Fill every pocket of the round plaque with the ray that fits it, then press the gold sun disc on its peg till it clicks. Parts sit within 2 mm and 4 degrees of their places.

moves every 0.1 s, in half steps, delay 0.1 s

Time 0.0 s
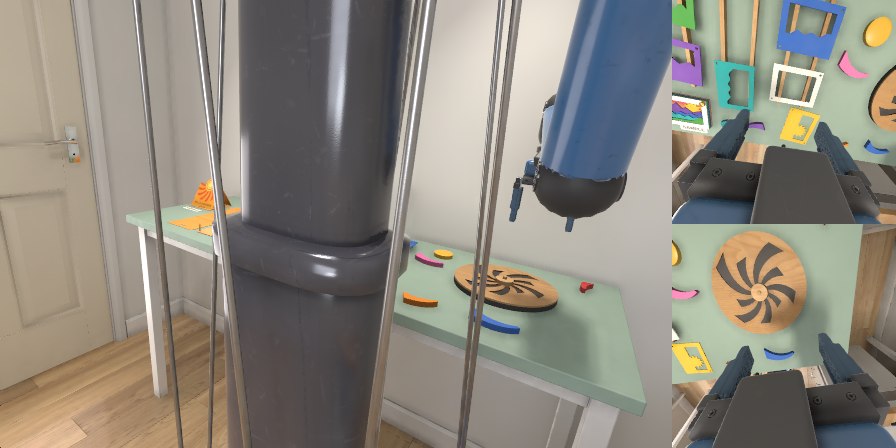C516 R610549434500600500585500447094e577516366 L524549494500600500585500447094e489514426

hold
B501502501
B502509502
B504517503
B507526505
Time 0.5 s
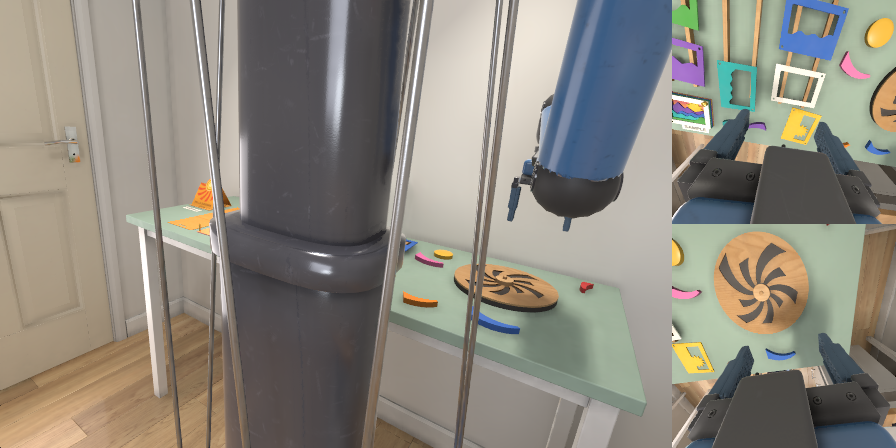C516 R609549436500600500585500447094e576516367 L522549495500600500585500447094e488514427

B509534508
B511542510
B513548511
B514553511
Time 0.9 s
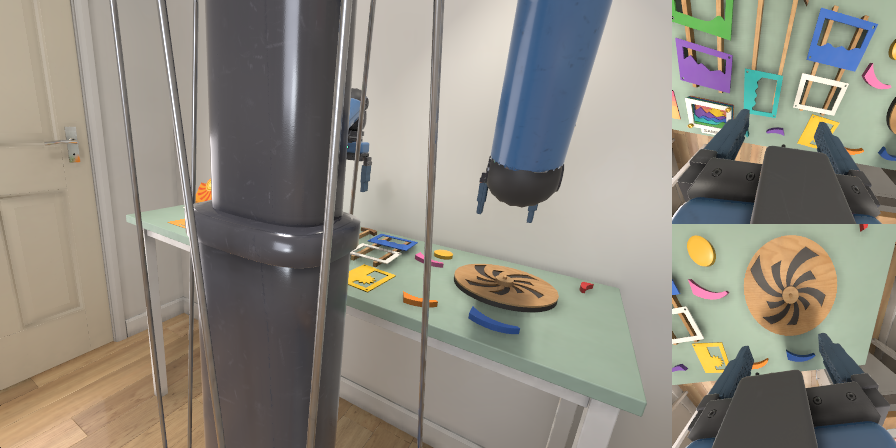C516 R595549451500600500586500449094e566516379 L507549508500600500586500449094e476514437

B515558512
B516562513
B516564515
B516565515
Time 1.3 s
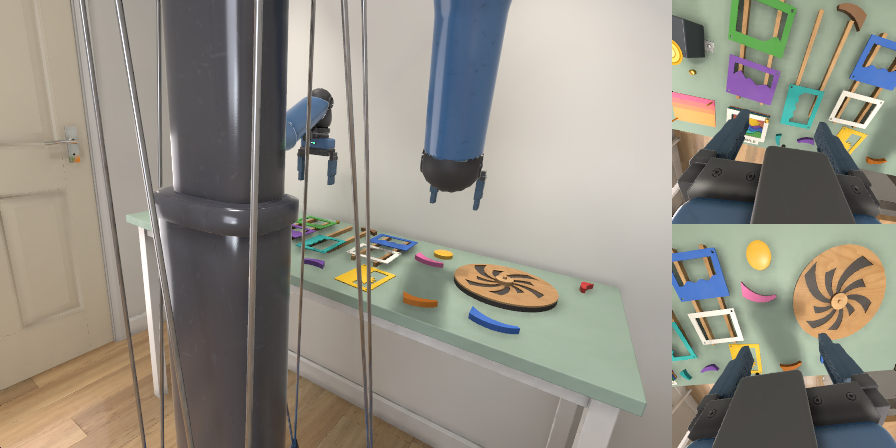C516 R572549473500600500588500453094e547516400 L482549527500600500588500453094e454514455

B517566515
B517566514
B517564514
B516561513
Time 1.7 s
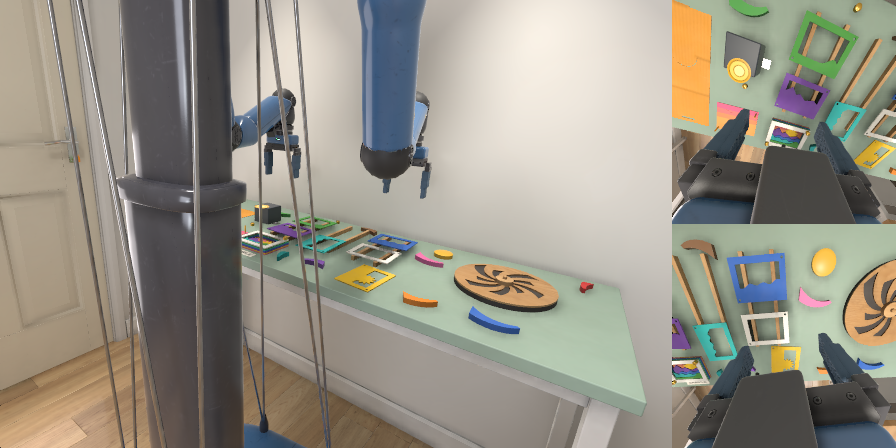C516 R545549498500600500590500457094e524516424 L453549548500600500590499457094e429514474

B515557513
B513552512
B512546510
B510539508
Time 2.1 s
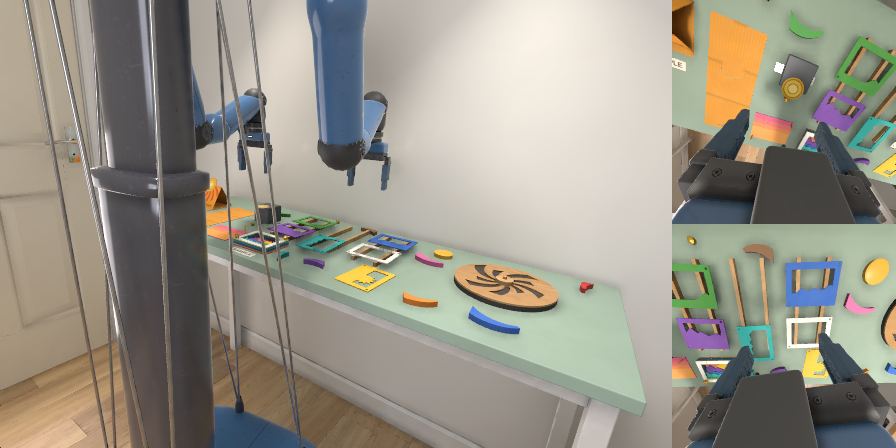C516 R522549518500600500592500460094e503516443 L427549564501600499592499460094e406514490

B508532507
B506524506
B505516504
B502507502
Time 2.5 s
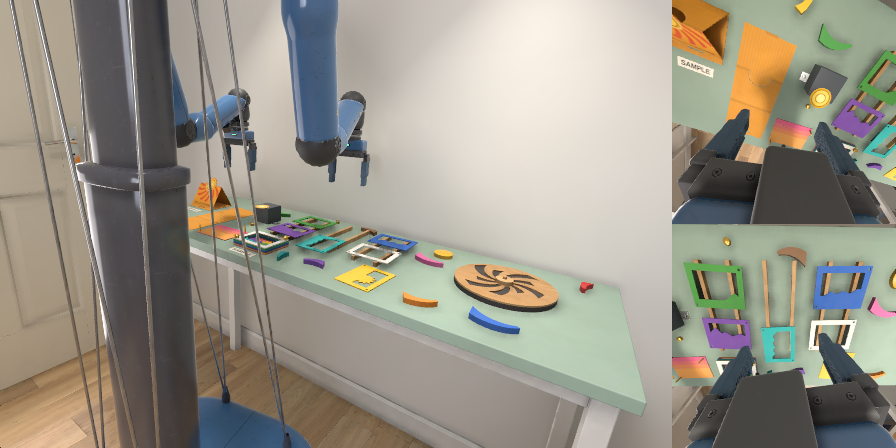C516 R509549528500600500593500462094e490516454 L414549572501600499592499462094e392514499

hold
hold
hold
hold
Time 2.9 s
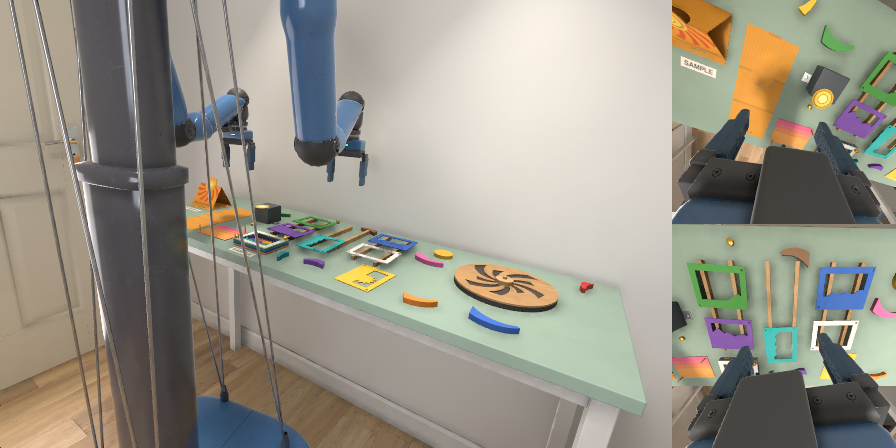C516 R509549528500600500593500462094e488516455 L414549572500600500593500462094e391514500

hold
B500500500
R500506500 L499506502
R503518499e500518500 L503518499e500518500
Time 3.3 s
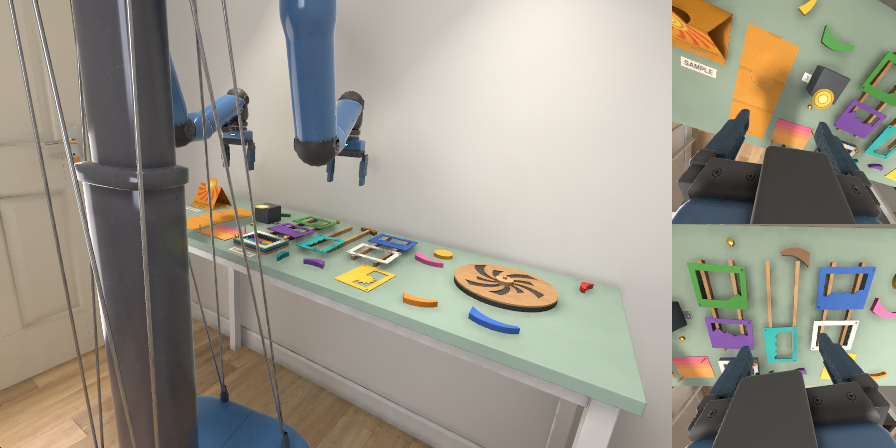C516 R508549529500600500593500462094e489516455 L413549573501600500593499462094e391514500

R501534496e500536500 L503532497e500536500
R501546498e500544500 L501546498e499544497
R499550502e499542497 L499550502e499542497
R499544502e500540500 L497546501e500542500
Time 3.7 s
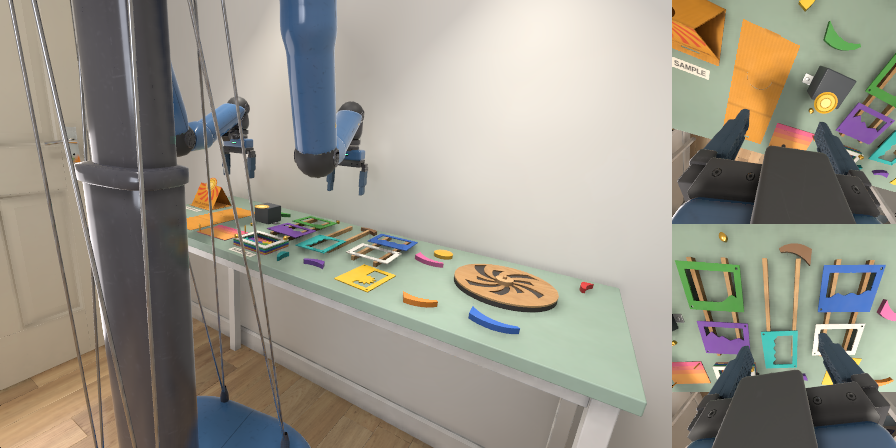C516 R509559528500600500593500462094e488524455 L414559572500600500593500462094e391523499

R497540501e500540500 L498540499e500540500
R500538500e500540500 L501536498e500540500
R501538498e500540500 L501538498e500540500
R501532498e501540503 L500532500e499540502
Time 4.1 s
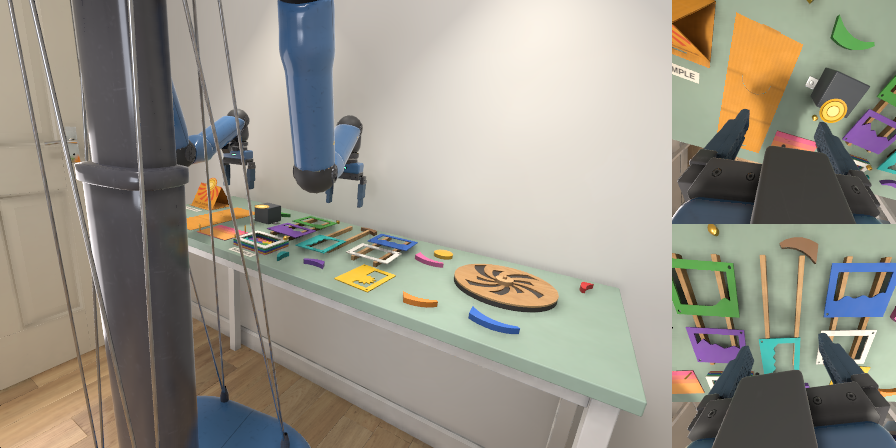C516 R509567528500600500593500462094e488531455 L414567572500600500593499462094e391530499

R500518500e501532504 L500520500e501532504
hold
hold
hold
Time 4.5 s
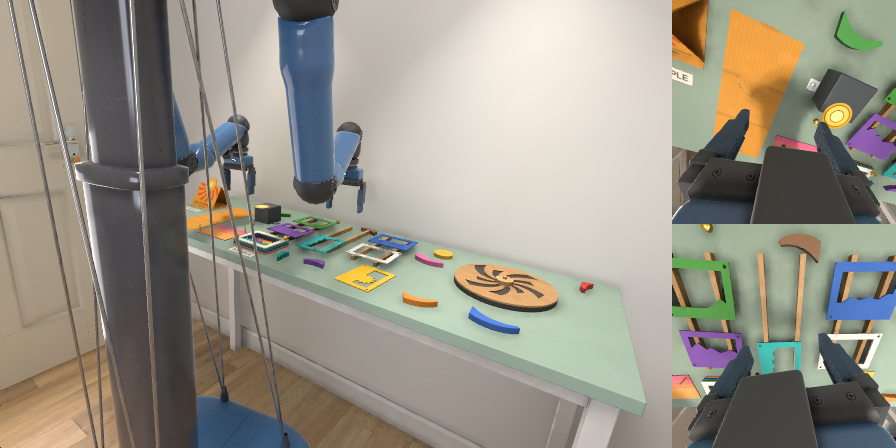C516 R509570528500600500593500462094e489537455 L414571573500600500593499462094e391536500

hold
hold
R487508496500502500460 L500500500
R472514489500506500460
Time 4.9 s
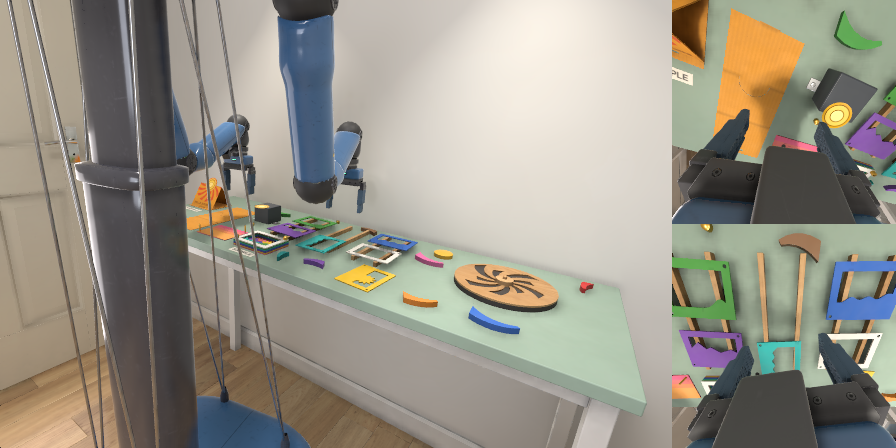C516 R509571528500600500592500462094e489537455 L414571572500600500593499462094e391536500

R457520482500508500460
R443524474500510500500
R423530457500514500460
R412534439500516500463
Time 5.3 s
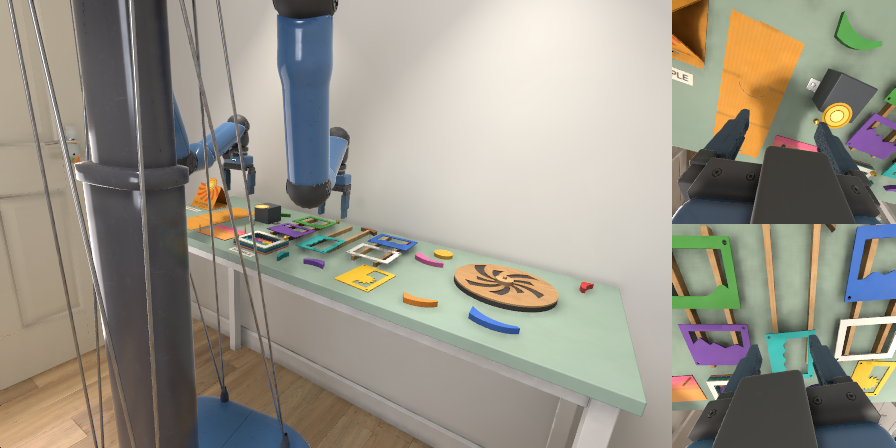C516 R497576524500600500590500456062e485539449 L414571572500600500593499462094e391536500

R407536416500516500500
R408534398501516503500
R420524389501514503500
R435512394499512502500
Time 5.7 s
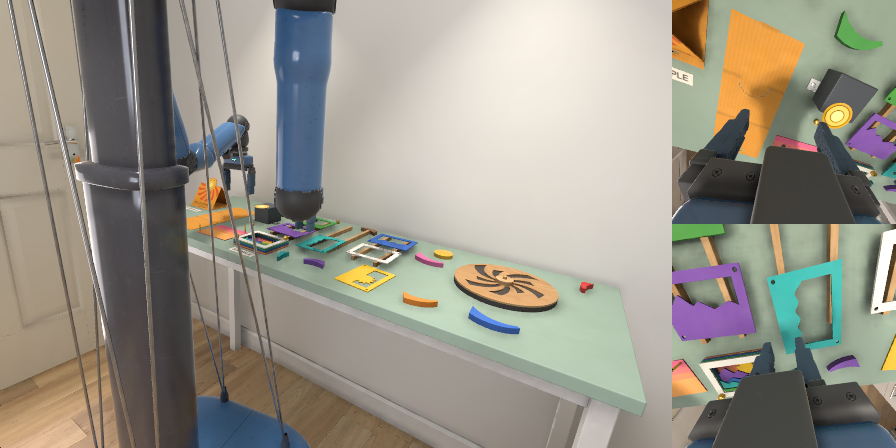C516 R477583504500600500583500445032e482541429 L414571573500600500593499462094e391536500

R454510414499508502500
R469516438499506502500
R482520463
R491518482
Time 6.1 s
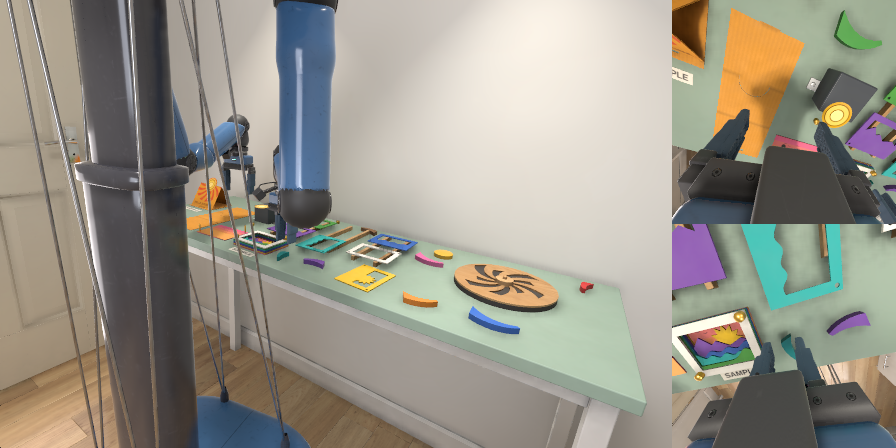C516 R468586487500600500580500440032e486539411 L414570572500600500593499462094e391536500

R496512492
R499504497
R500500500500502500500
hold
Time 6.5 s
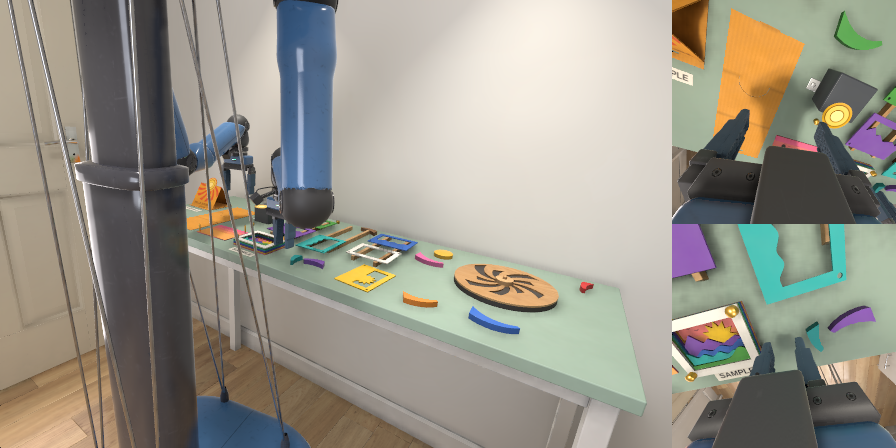C516 R467588486500600500580500440032e487538409 L414571572500600500593499462094e391536500

hold
R519484493500502500493
R538474485500506500500
R546486481498508499500
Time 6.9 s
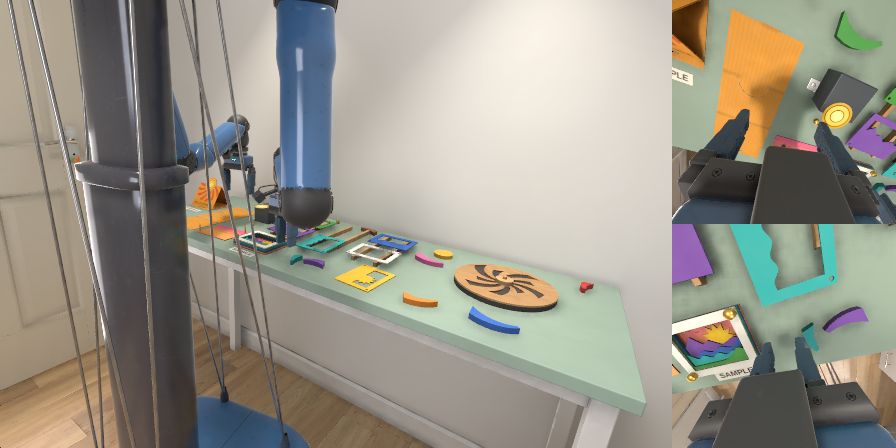C516 R471585485500600500578500438032e486538406 L414571573500600500593499462094e391536500

R543504484498508499500
R531514489500506500500
R516516495
R507512498501502498500
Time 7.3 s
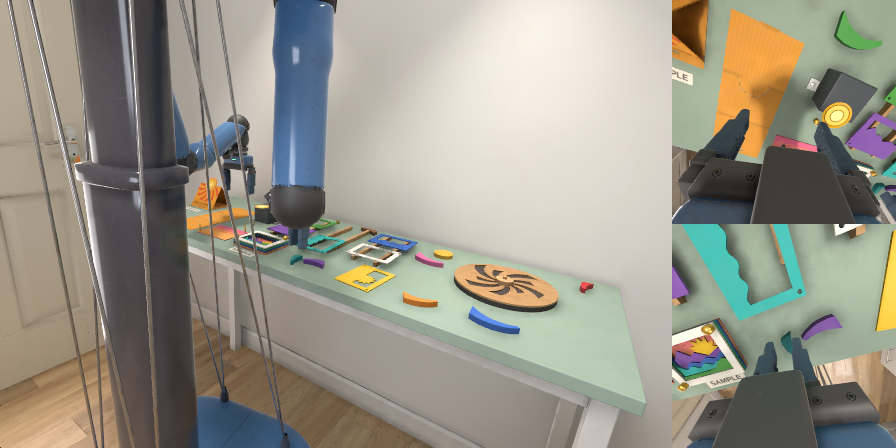C516 R478587482499600500575500434025e484537403 L414571572500600500593499462094e391536500

hold
hold
hold
R500510500
R500520500
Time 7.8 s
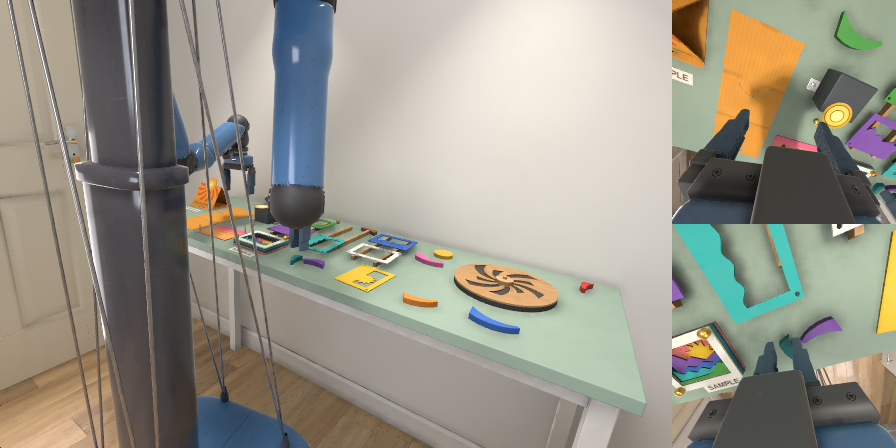C516 R478588482500600500575500434025e484537402 L414571572500600500593499462094e391536500

R500524500
R500524500
R500518500
R500510500
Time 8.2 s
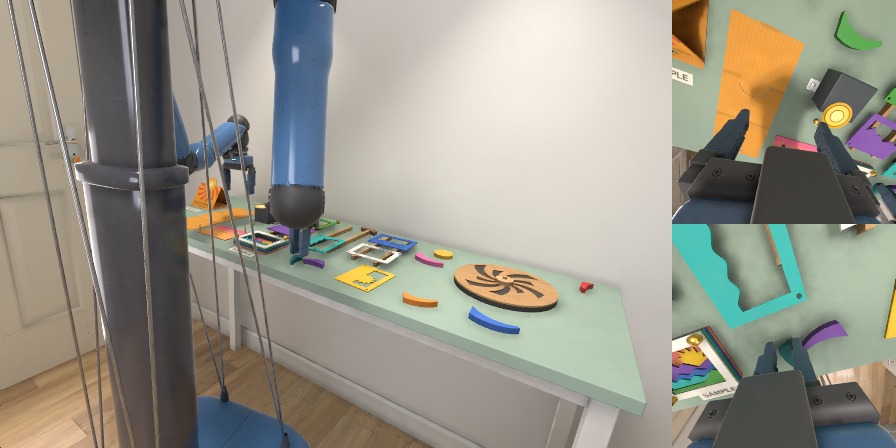C516 R478593482500600500575500434025e484536402 L414571572500600500593499462094e391536500

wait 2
R500500500
hold
R500500500500498500490
hold
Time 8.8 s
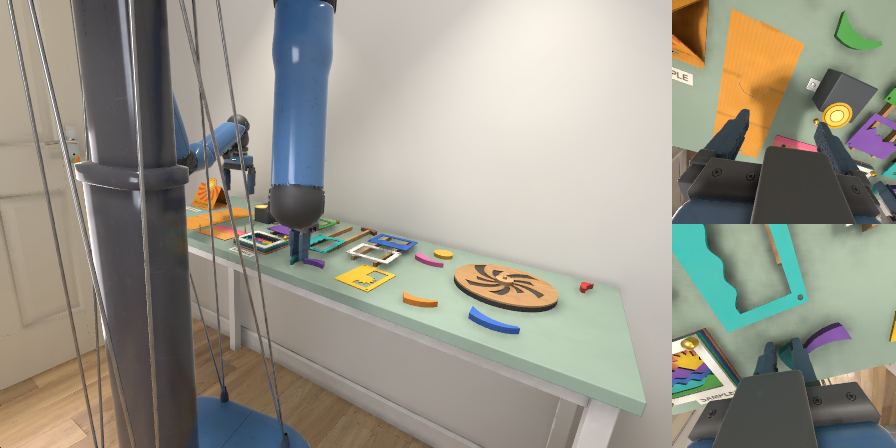C516 R478594482500600500575500434025e484536402 L414571572500600500593499462094e391536500

hold
hold
hold
hold
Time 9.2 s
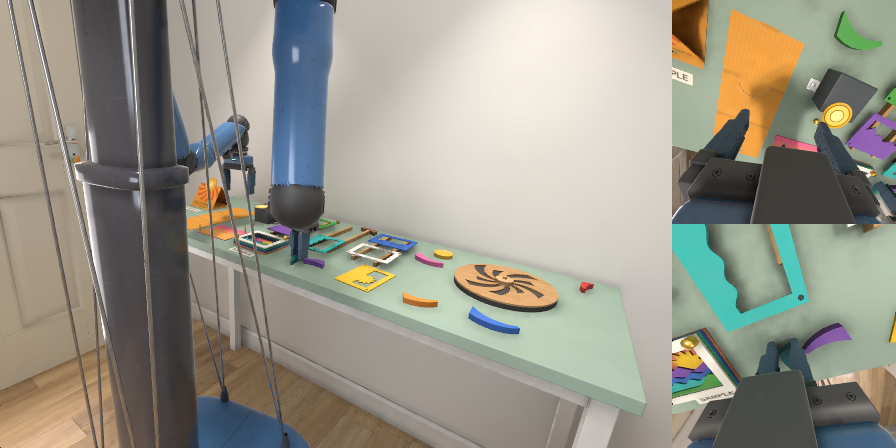C516 R478594482500600500576500434018e484536402 L414571572500600500593499462094e391536500

hold
hold
R500486500
R500470500
R511460497500496500500
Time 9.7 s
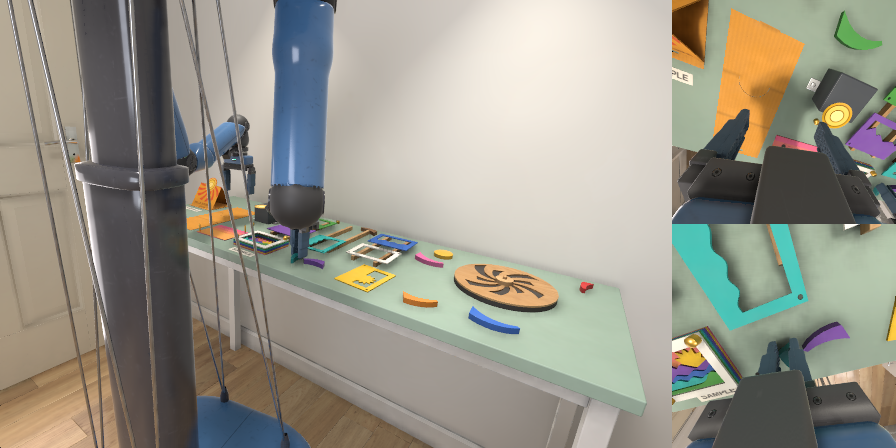C516 R478591482500600500576500434017e484536402 L414571572500600500593499462094e391536500

R526458496500490500500
R554460490500480500500
R584466485500470500500
R607480479500464500500
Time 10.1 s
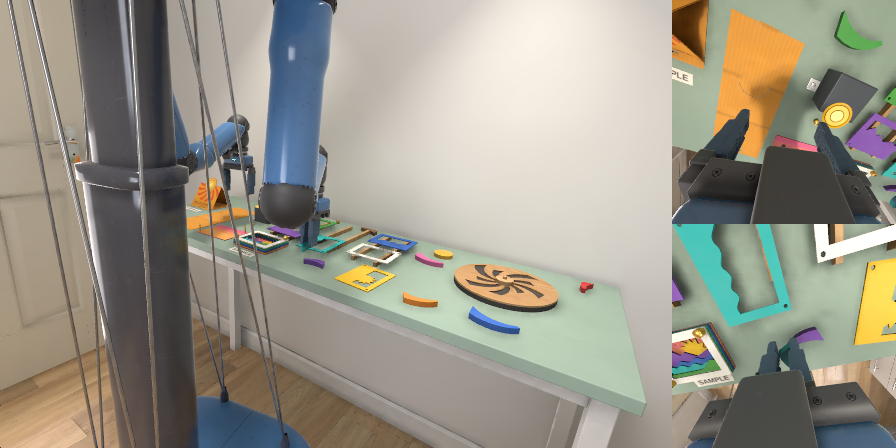C516 R487583480500600500582500443017e480536402 L414571572500600500593499462094e391536500

R618494478498460499500
R625500476499456497500
R629502476501454498500
R631502476499454497500
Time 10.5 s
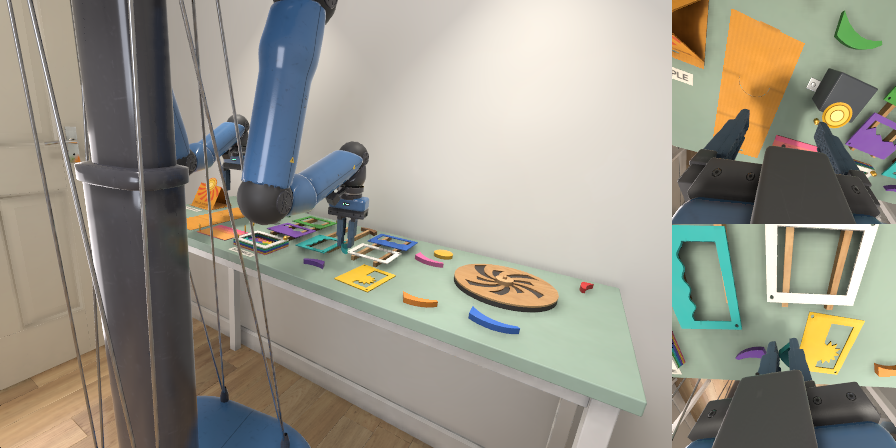C516 R513582475499600500596501471017e469537409 L414571572500600500593499462094e391536500

R631500476499454497500
R631500476499454497500
R631500476499454497500
R631500476499454497500
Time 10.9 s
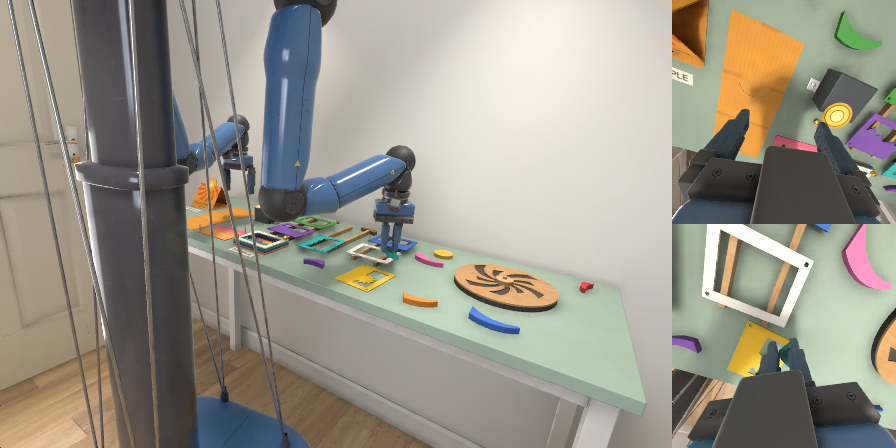C516 R541582470499600500600501506017e475540425 L414571572500600500593499462094e391536500

R631500476501454498500
R631500476501454498500
R629500477499454497500
R618498478499458497500
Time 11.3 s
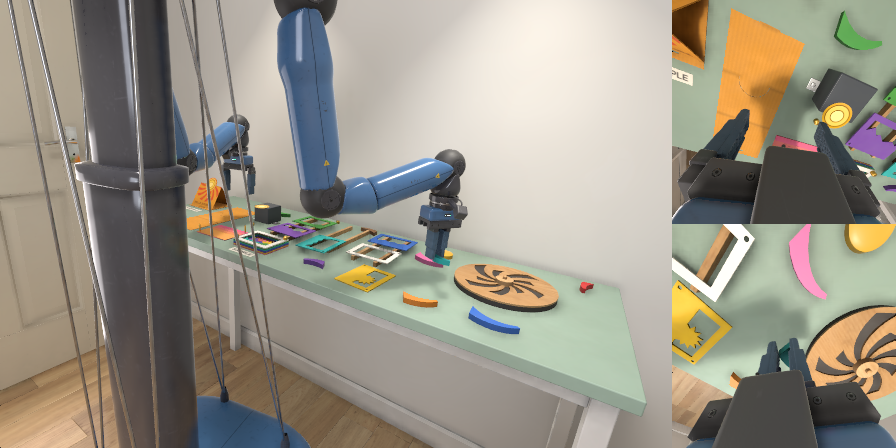C516 R570582464499600501592501540017e494540435 L414571572500600500593499462094e391536500

R604500482499464497500
R579506487499472497500
R557512491501480498500
R535516494500488500500
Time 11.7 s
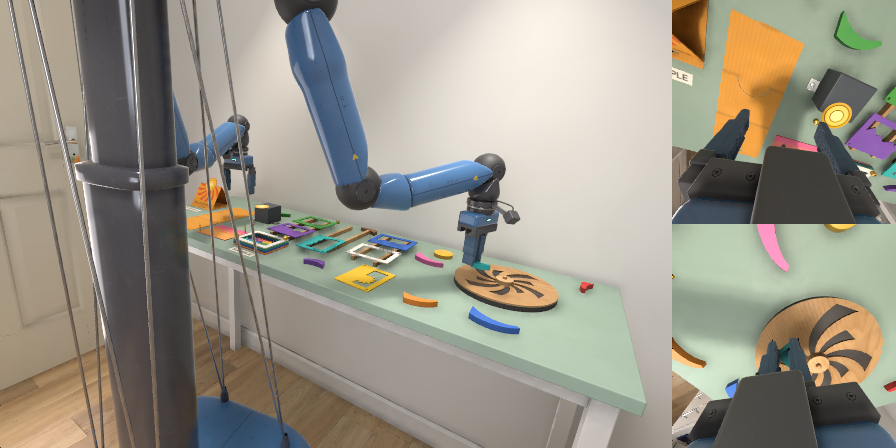C516 R590583460499600500579501561017e512535439 L414571572500600500593499462094e391536500

R518516497500494500500
R506512500
hold
hold
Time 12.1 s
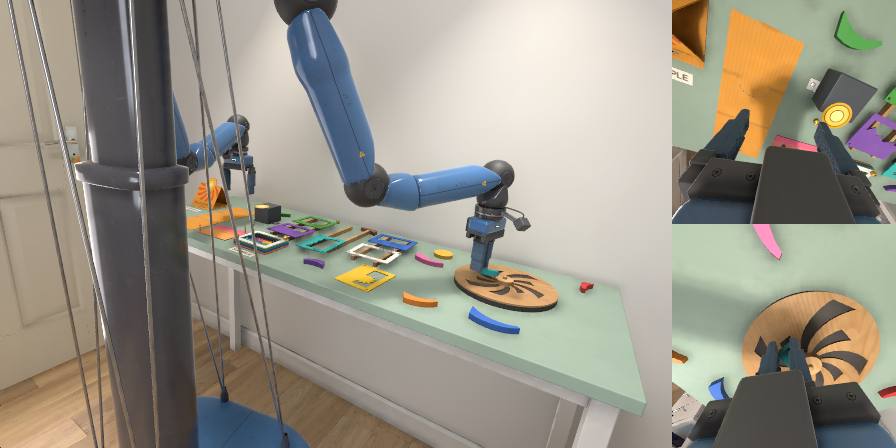C516 R593586459499600500577500564017e517533439 L414571572500600500593499462094e391536500

hold
R500508500
R500518500499502497500
R500518500
R500514500500500500500
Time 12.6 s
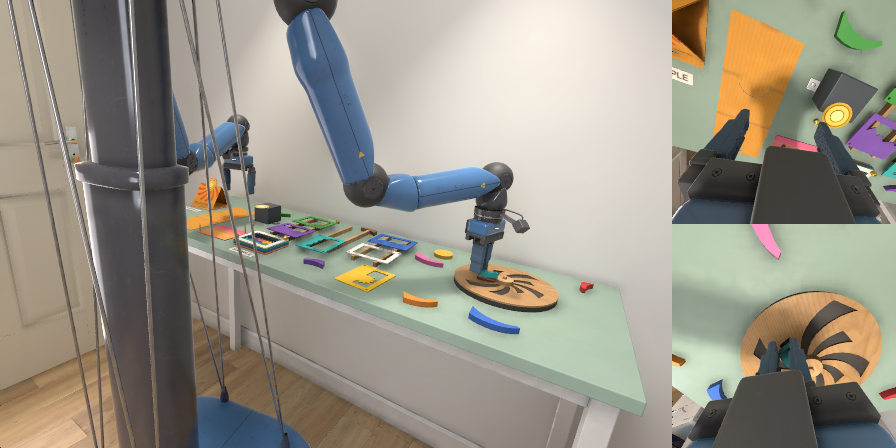C516 R593588459500600500577500564017e516534439 L414571572500600500593499462094e391536500

R500508500
R500504500
R500504500
R500504500
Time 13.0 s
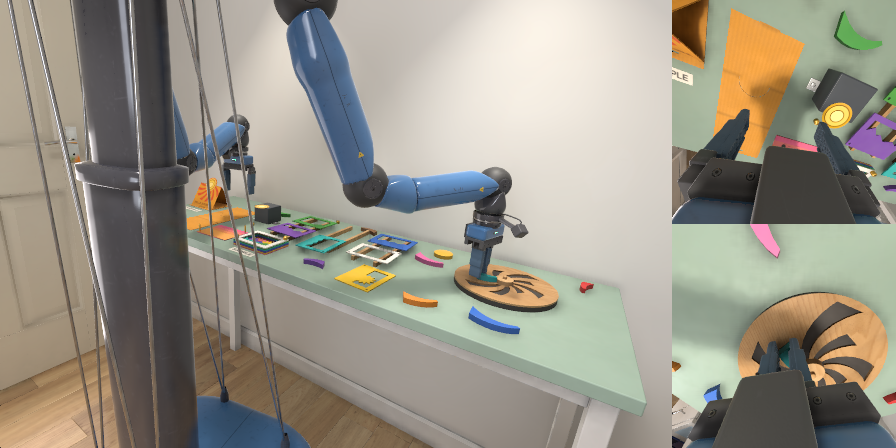C516 R593591459500600500577500564017e516534439 L414571572500600500593499462094e391536500

R500504500
R500504500
hold
hold
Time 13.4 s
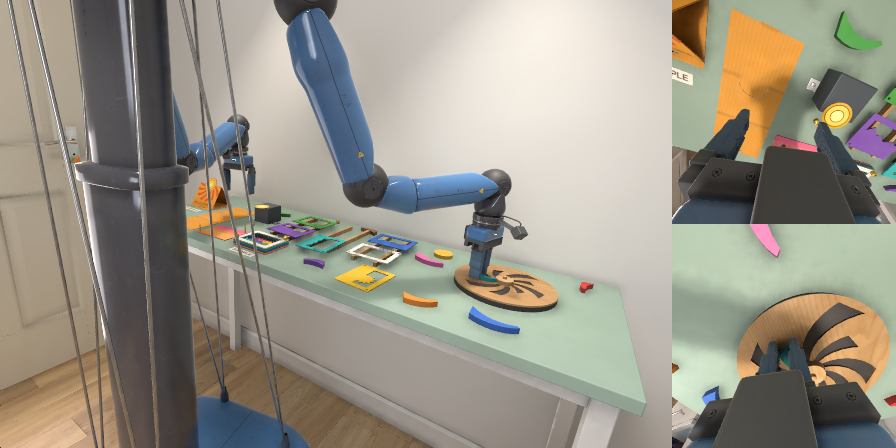C516 R593592460500600500577500564017e516534439 L414571572500600500593499462094e391536500

R500500500500500500516
hold
hold
hold
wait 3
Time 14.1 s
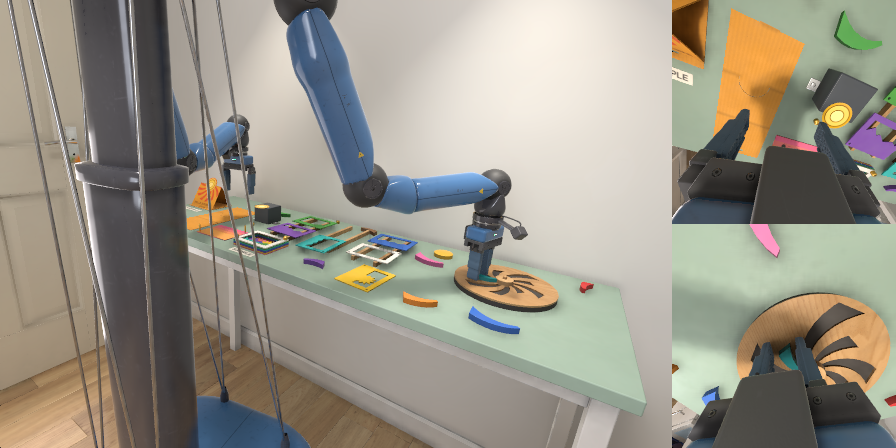C516 R593592460500600500577500564033e516534439 L414571572500600500593499462094e391536500

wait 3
R500484500
R498470499
R489464501500508500500
R476466503500520500500
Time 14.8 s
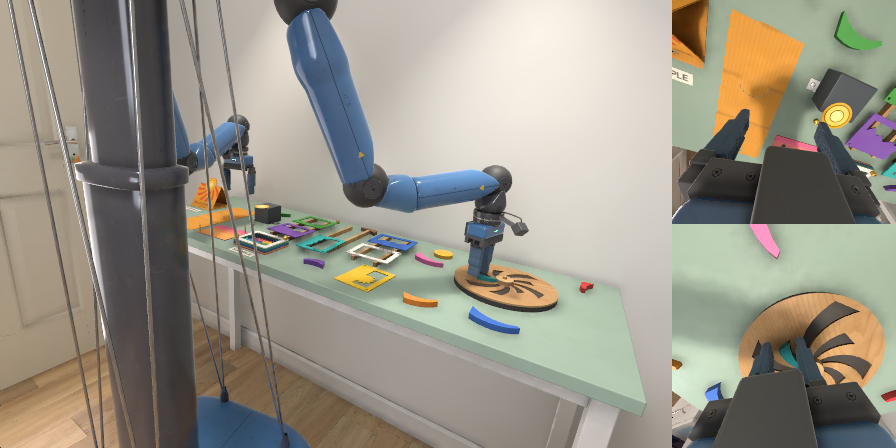C516 R593588460500600500577500564033e516534439 L414571572500600500593500462094e391536500

R452478506500540500500
R426492508500562500500
R404500512500580500500
R391500512500590500500
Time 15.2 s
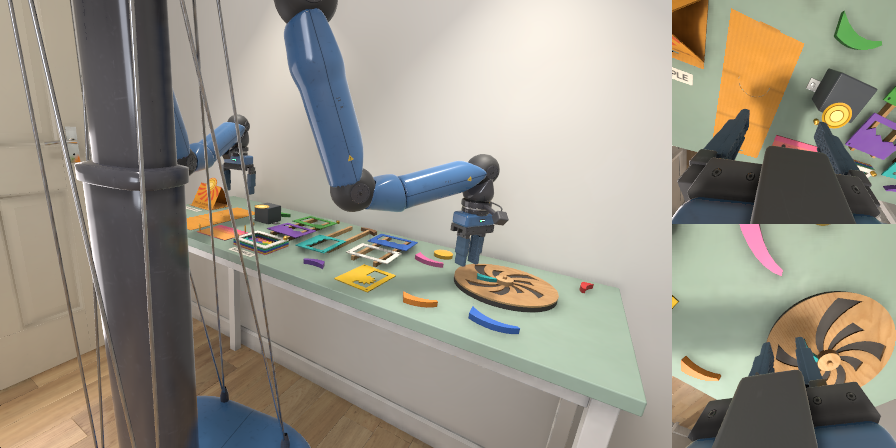C516 R583584461501600500593500538033e507537438 L414571572500600500593500462094e391536500

R390500511502594501500
R389500513502594501500
R389502513501594503500
R389502513501594503500
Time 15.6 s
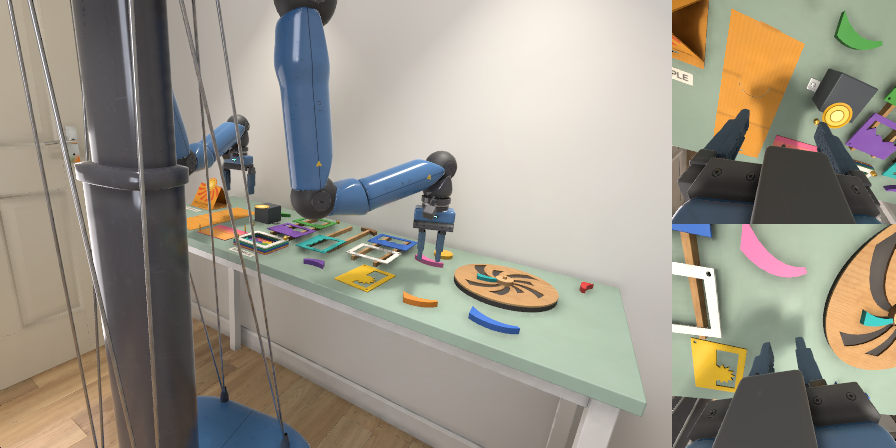C516 R559583464501600500595499469033e487541432 L414571572500600500593500462094e391536500

R389502513499594502500
R391500512499592502500
R398500512502586501500
R402502511502584501500
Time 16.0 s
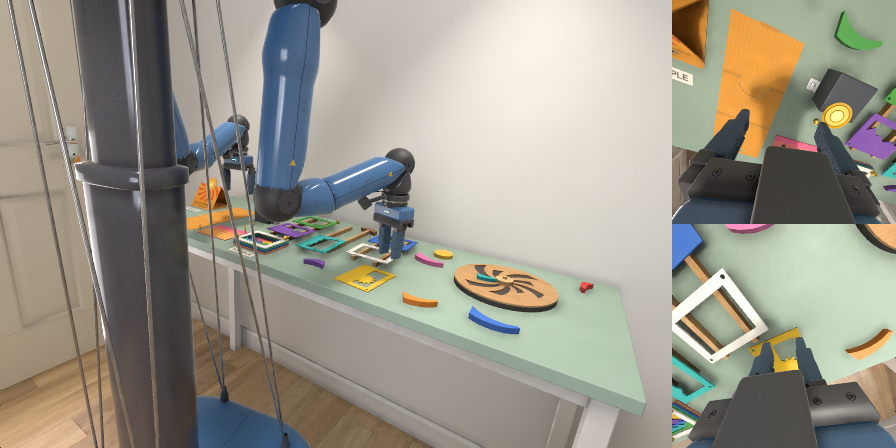C516 R535583467500600499552499415033e471540422 L414571572500600500593500462094e391536500

R407502511502580501500
R410502512502576501500
R415502511501574503500
R415500511501572503500
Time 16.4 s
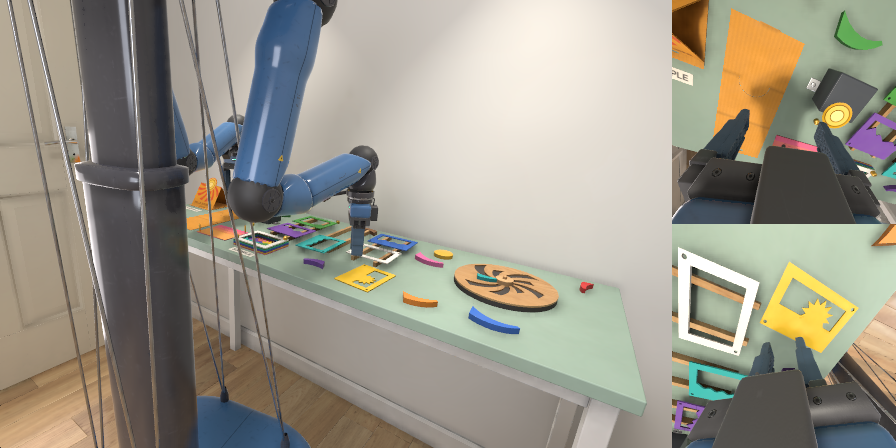C516 R512584470501600500487500401033e465536405 L414571572500600500593499462094e391536500

R419502512499568502500
R434510509500556500500
R454516507502540501500
R471520506501524503500
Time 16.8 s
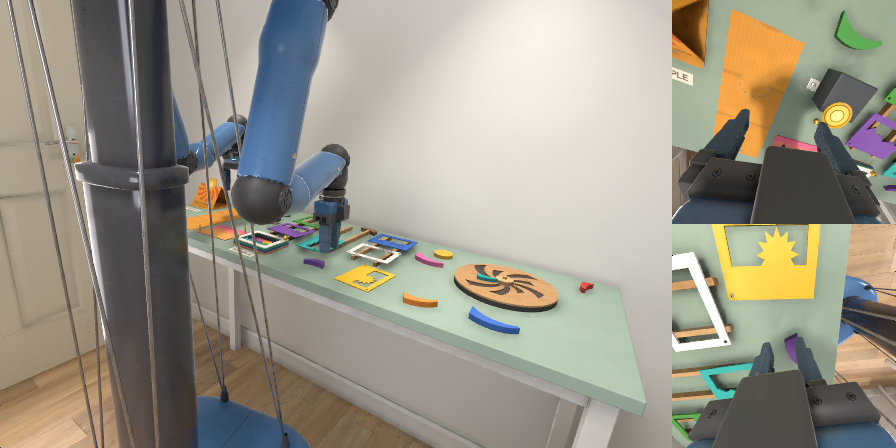C516 R497584472501600499447500415033e470534397 L414571572500600500593499462094e391536500

R485520502499512502500
R493512502
hold
R500500500
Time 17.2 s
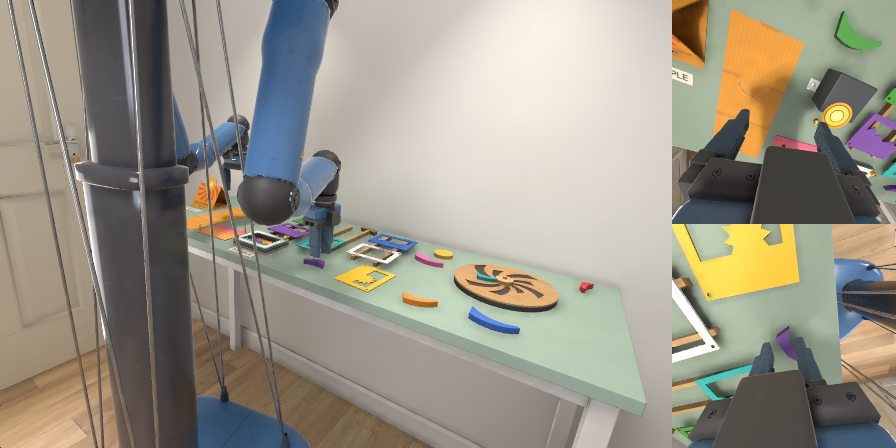C516 R493588473500600499437500422033e473534396 L414571572500600500593499462094e391536500

hold
R500502500
R500516500
R500532500502500501500
R500530500
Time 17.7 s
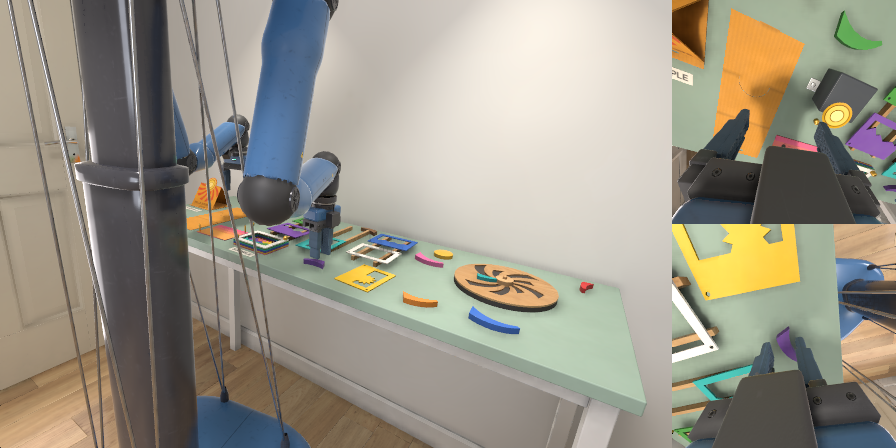C516 R493589473500600499437499422033e473534396 L414571572500600500593499462094e391536500

R500520500
R500510500
hold
hold
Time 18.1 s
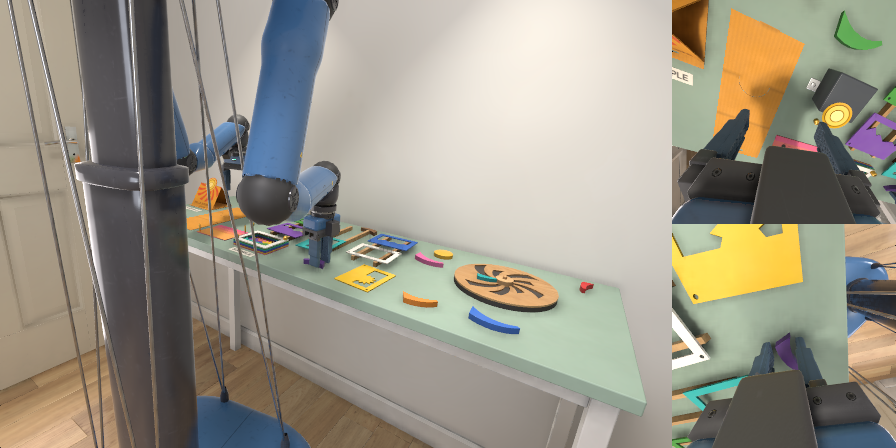C516 R493594473500600500437500422033e472533395 L414571572500600500593499462094e391536500

R500498500500500500484
hold
R500500500
hold
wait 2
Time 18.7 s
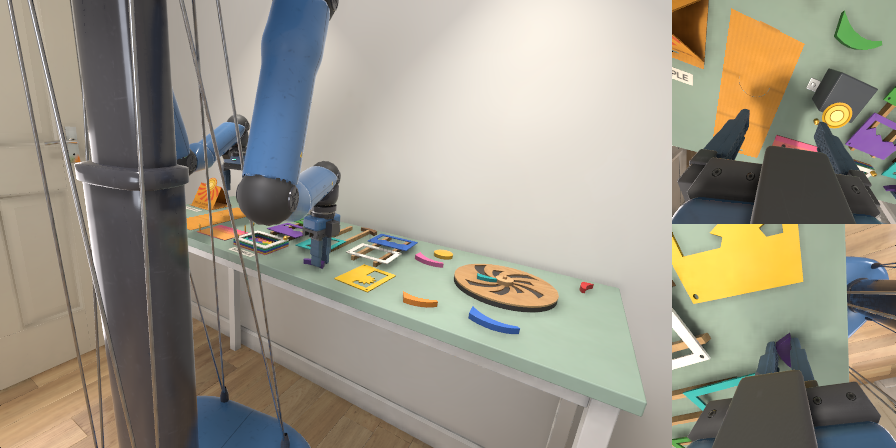C516 R493594473500600500437500422020e472533395 L414571572500600500593499462094e391536500

hold
hold
R500484500
R503470499
R511462499500496500500
